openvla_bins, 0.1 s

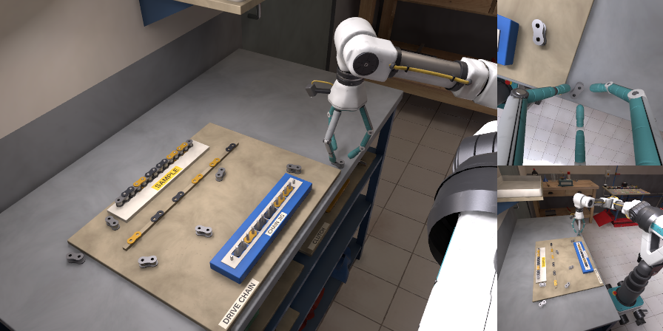R 225 -31 1043, 3 76 65, 67 -49 55, 40, tips 0 -27 199, 23 13 200, -23 13 200. Base. Camera 694, -3 -76 -65

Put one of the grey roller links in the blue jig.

129 131 130 128 133 133 46 128 130 128 126 127 128 130 127 128 128 128 128
